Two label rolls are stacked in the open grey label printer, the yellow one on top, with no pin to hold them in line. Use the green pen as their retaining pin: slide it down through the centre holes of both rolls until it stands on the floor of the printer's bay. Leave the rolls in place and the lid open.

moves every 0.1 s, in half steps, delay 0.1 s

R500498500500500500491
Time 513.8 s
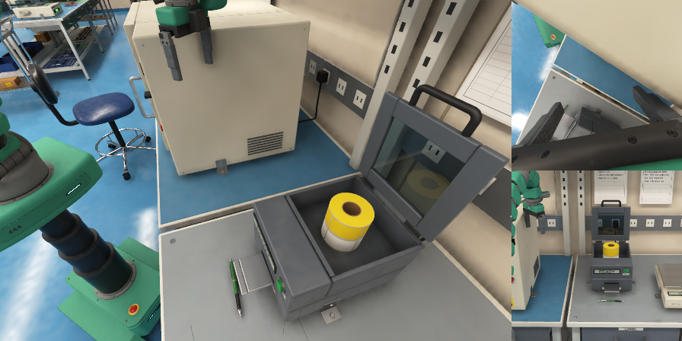C543 R462553394499600500545500589110e403486384

R499500494498502499500
R500506483497504498483
R502516467496508495500
R507530450496514492491
R511542436493520490500
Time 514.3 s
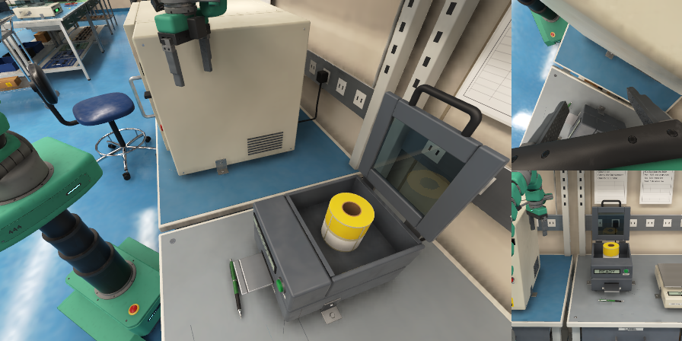C543 R462556388502600498550501587084e402486383

R512556427490524487491
R513562422490524487500
R512564424490526487492
R512570427488526486500
R513570430489524484491
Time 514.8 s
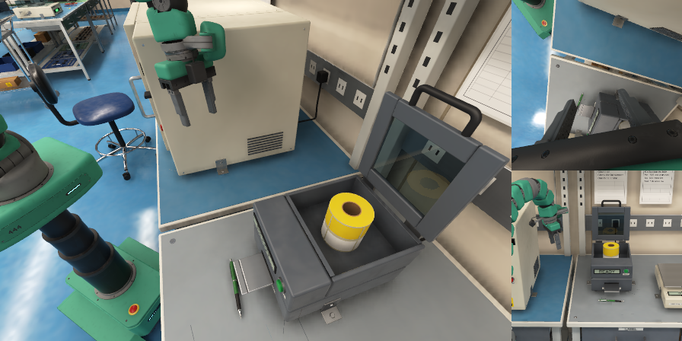C543 R466573368511599488568501573067e401490378

R511572431489524484500
R512574434489526484493
R512574437489526484500
R511576436488526486500
R509578437488526486500
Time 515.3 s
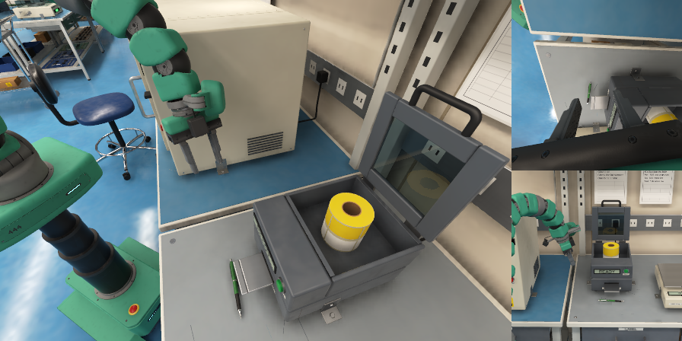C543 R470595349519595475584498554051e405500376

R513578440488524486500
R513580440489524484500
R511584441489526484500
R511576448490524487500
R512566457491520488500
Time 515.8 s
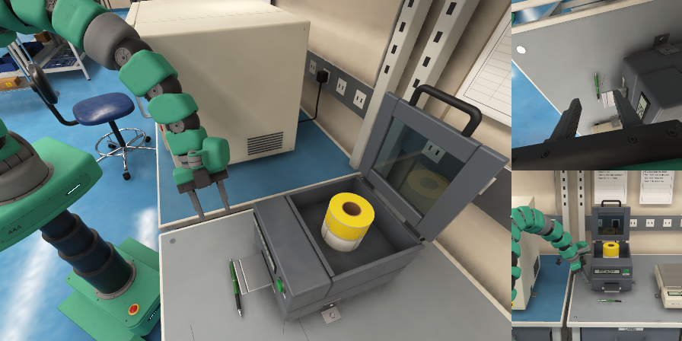C543 R473617332522589461594491533051e414518376

R509552467493516490500
R506534479496510492500
R503516490496504495500
hold
hold
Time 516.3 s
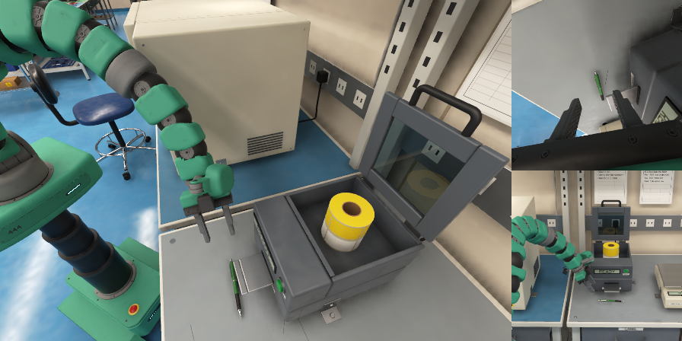C543 R475628325523586454596486524051e419531376

hold
hold
hold
hold
R499496502
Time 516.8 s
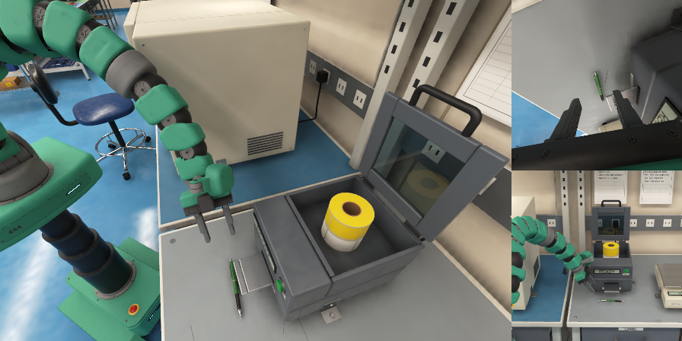C543 R475628325524585454596486524051e419531376

hold
hold
R498498499
R500502497
R502508494
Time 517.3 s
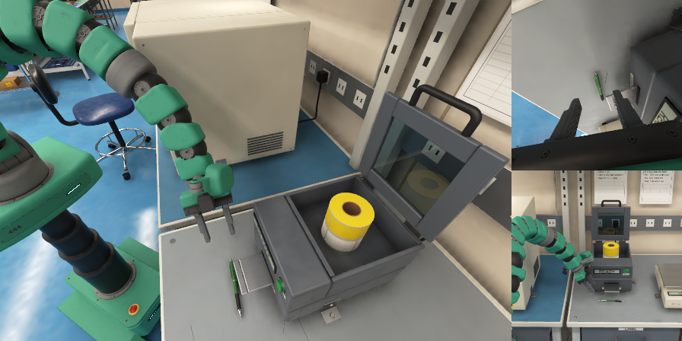C543 R475628325524585454596486524051e419531376

R504518488502502501500
R506528482
R510538477501502498500
R512540477
R511536478
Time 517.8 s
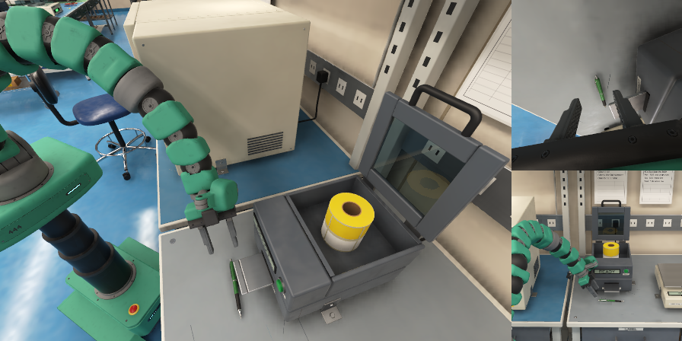C543 R477636321522586454597487522051e422537372

R510530483
R505522486
R503512492
R501502498
hold
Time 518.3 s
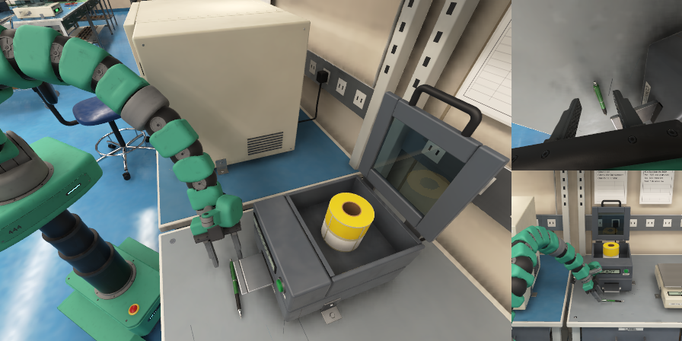C543 R479643317523586454597486522051e425544366

hold
hold
R501502498500500500487
R502506497500500500473
R503512492
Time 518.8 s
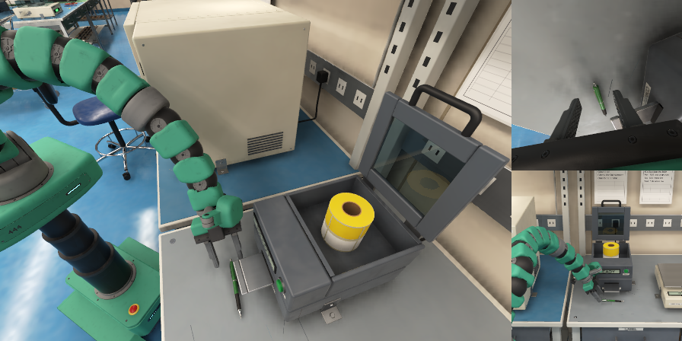C543 R480644317523586454597486522046e425544366

R504514491
R507514490
R505512494
R502510494
R500506497498500499500
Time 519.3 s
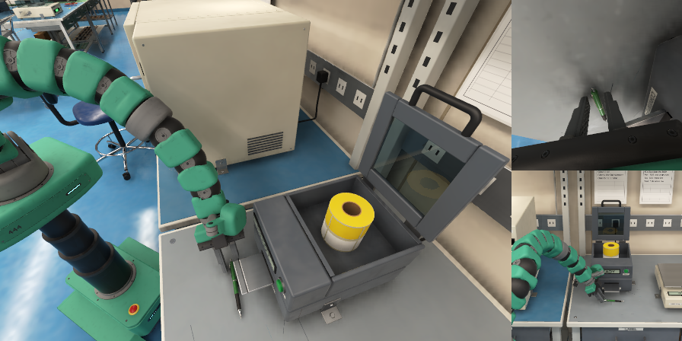C543 R481648315523586454597486522024e427548362

hold
R501504498500498500476
hold
R500504497501500498500
R498502499
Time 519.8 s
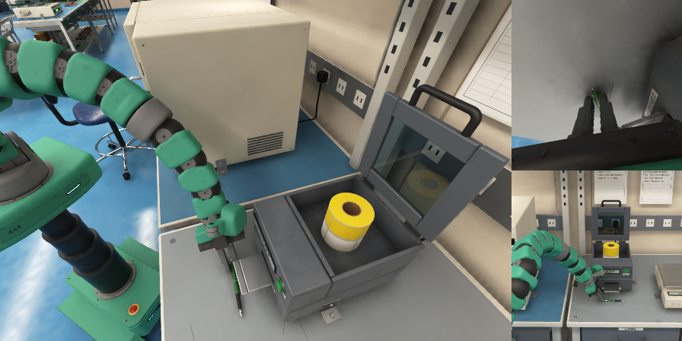C543 R482648315523586454596486523010e427549362

hold
hold
R491502498
R481500496
R462496491
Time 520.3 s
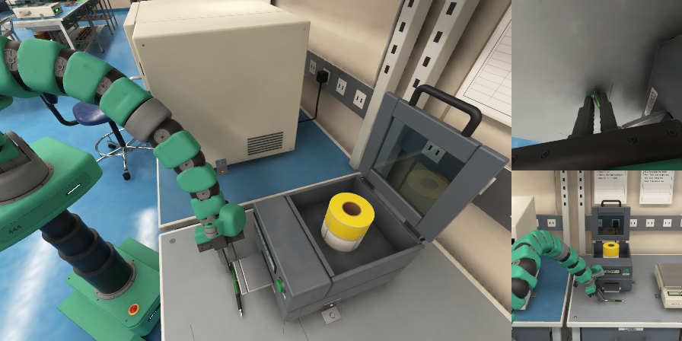C543 R481648314524585454596485523010e426549362

R450490490
R443476490503504500500
R447460491507506498500
R459448495514510495500
R478436499520514493500
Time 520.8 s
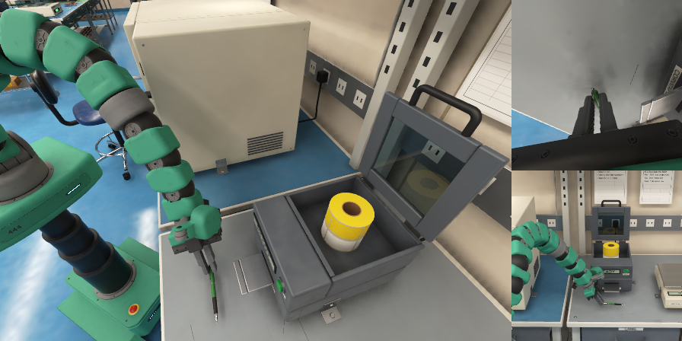C543 R468642311525587457596482519010e422540364

R499426504524518491500
R511424506526518489500
R518422506527518488500
R521420506530520487500
R527420508530518487500
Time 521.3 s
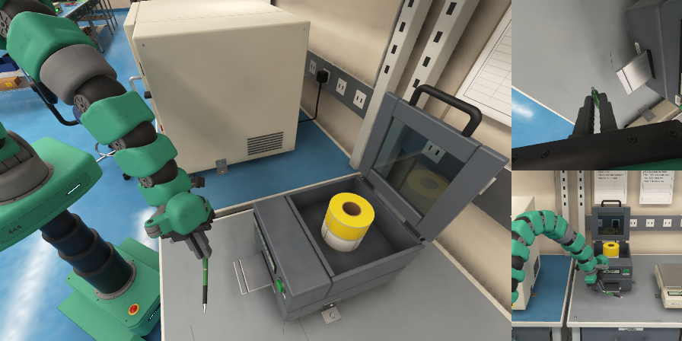C543 R469623313528592474595470497010e415519351

R530424507528518486500
R534426508528518486500
R540426507528518486500
R541430508528518486500
R544434508528518486500
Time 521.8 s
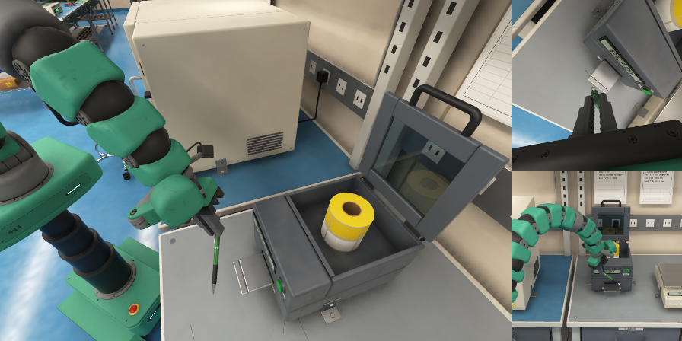C543 R479603315537593494588463471010e408507339

R551434508528518486500
R553438509528518486500
R556440509528520486500
R557442510528518486500
R564442511529518484500
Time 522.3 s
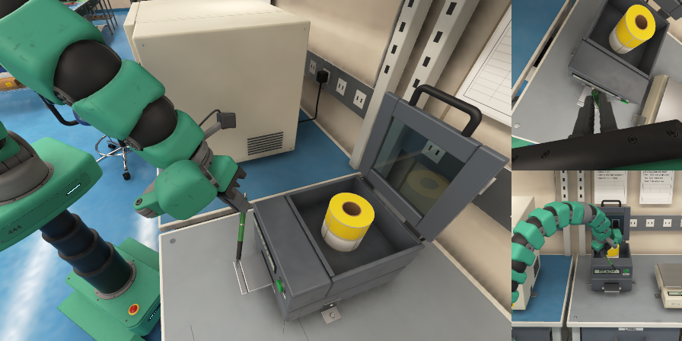C543 R494586317548587510576464446009e409505331

R563450509529520484500
R568454509528520483500
R572456511526518485500
R573458509526518485500
R574466511528520483500
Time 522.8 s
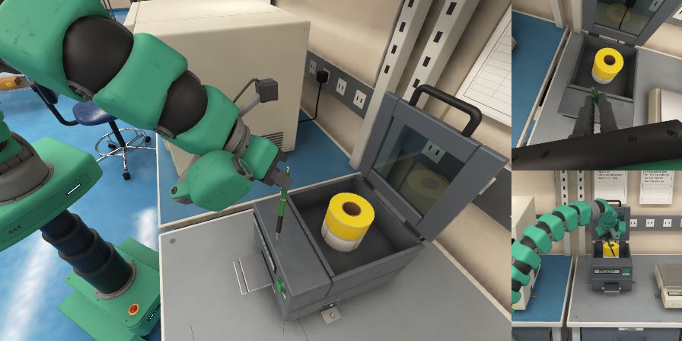C543 R513573320561576522561473425009e415509325

R577472510529520484500
R578472509528520483500
R580482510528520483500
R579482511528520483500
R573490509525518484500
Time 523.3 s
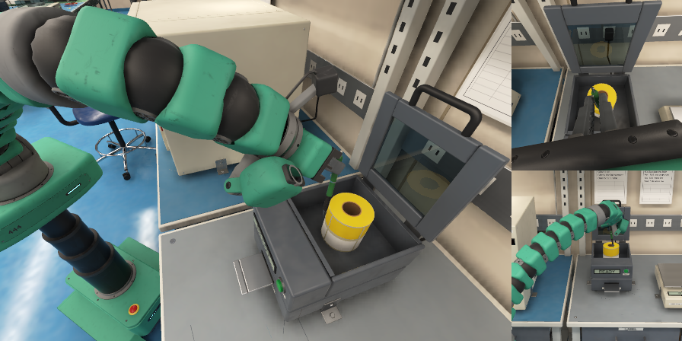C543 R534566323573562529544489411009e427522323

R561492508521516486500
R544494505516512489500
R528496503510508493500
R512496504
hold
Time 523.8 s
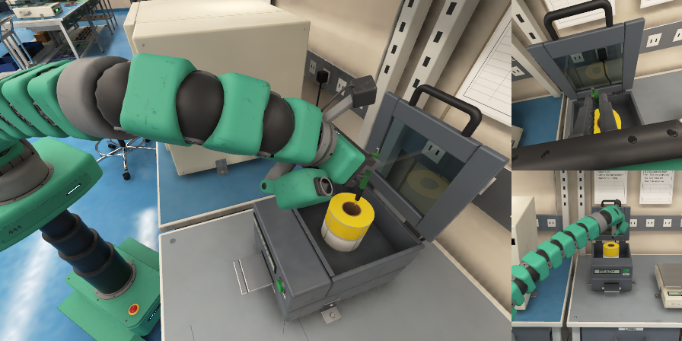C543 R547565324581551529533500406009e436535324

hold
hold
R500502503
R502506504
R502516507
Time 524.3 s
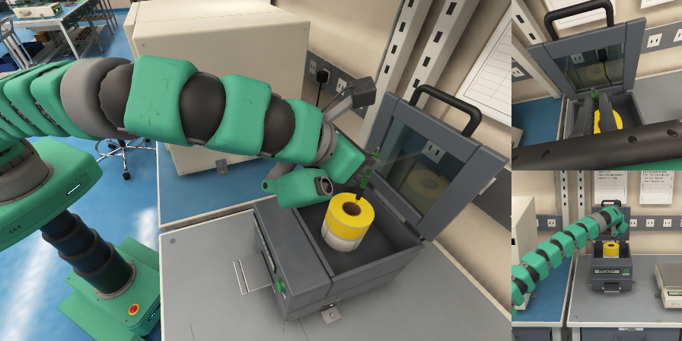C543 R548566324582550528533500406009e436536325

R501524508
R502534507
R502546504
R500556503
R498558503
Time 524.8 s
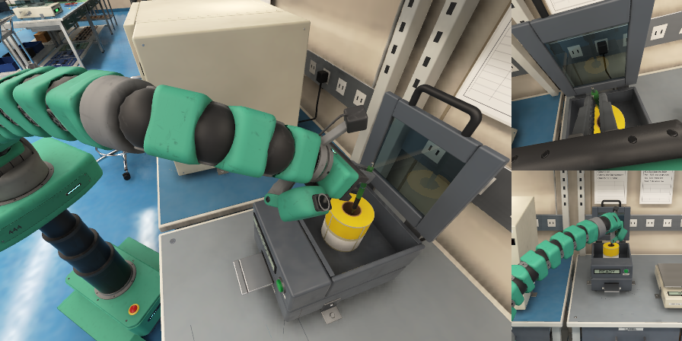C543 R549577326582550529533500406009e437539326

R497558500
R498560499
R497550500
R499538502
R499524502
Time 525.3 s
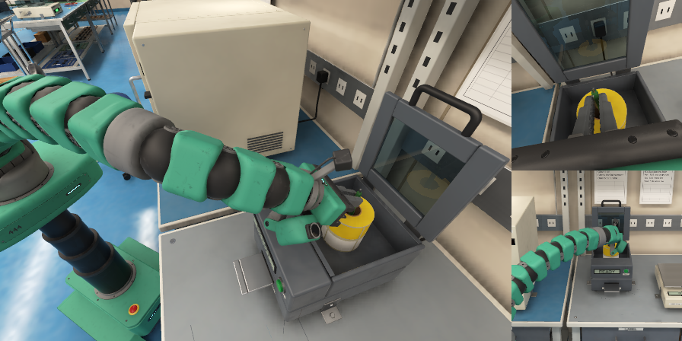C543 R548593326582550529533500406009e438546326

R500516500
R497506500
R497502500
R498500499e504510505
hold
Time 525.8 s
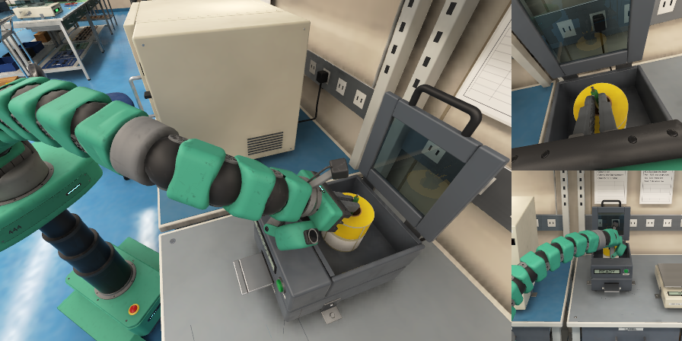C543 R548597326582550529533500406008e439548326

hold
hold
R498496503500498500500
R499496502500498500540
R497498500500500500540
R497498500500500500540
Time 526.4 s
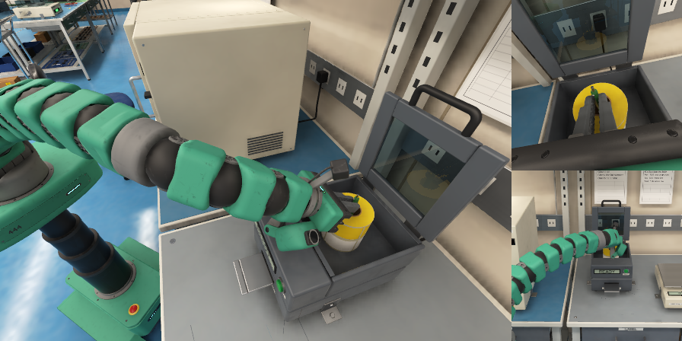C543 R549597326581550529534500406009e439550326

R499496502500500500532
hold
hold
R497494500500500500516
R496490499
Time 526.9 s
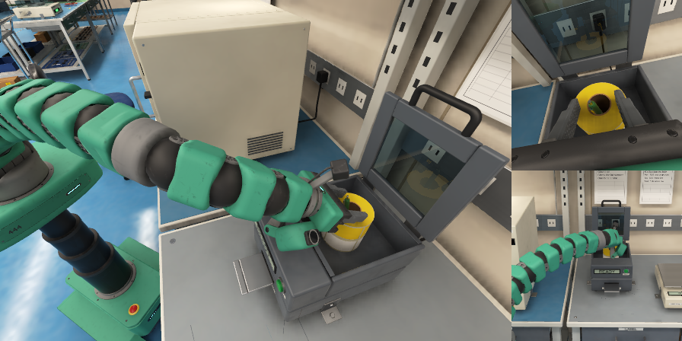C543 R549597326581550529533500406055e439550326

R490482497500500500514
R481472496
R475458494498500499512
R469446492
R463442490502500501513
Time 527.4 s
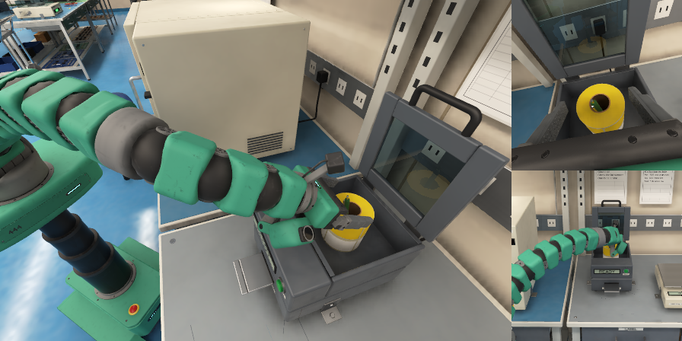C543 R545591325582550528533499406097e435543325

R458432486
R458432486499498502500
R462438487
R470448490
R479464492
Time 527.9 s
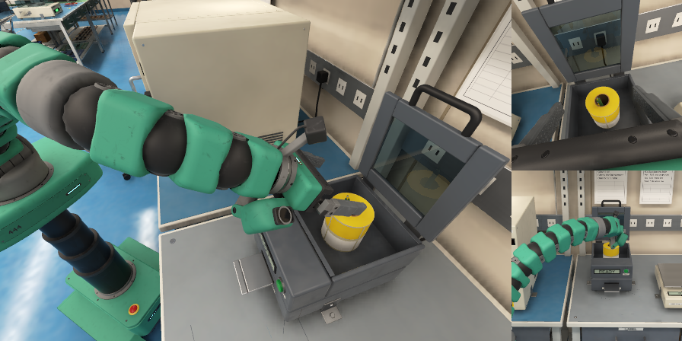C543 R535575321582550528533499406110e425527322

R488478496
R493488500
hold
hold
hold
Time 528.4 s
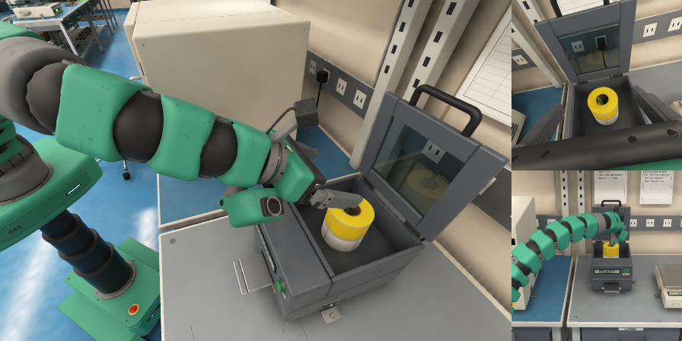C543 R531570320581550529534500406110e422523321

hold
hold
hold
hold
hold
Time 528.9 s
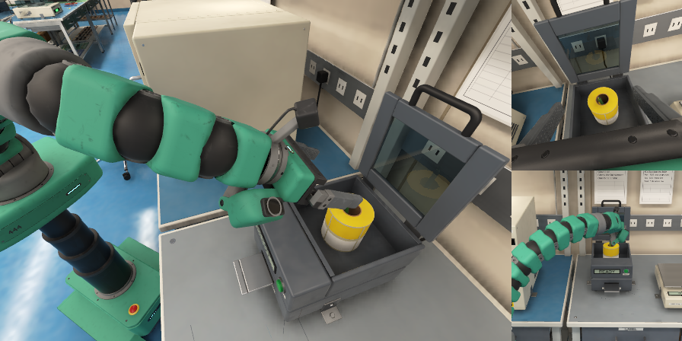C543 R532570320581551529534500406110e422523321

hold
hold
hold
hold
hold
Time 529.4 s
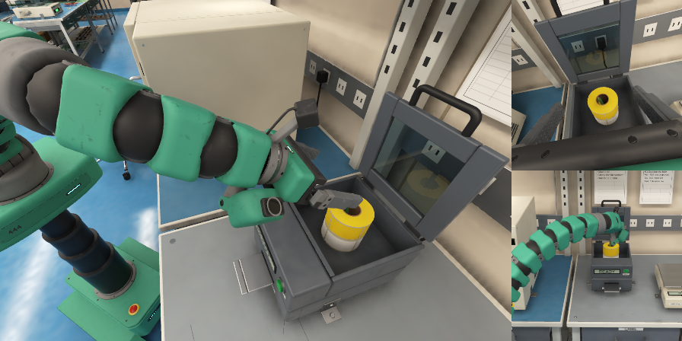C543 R532570320581551529534500406110e422523321

done
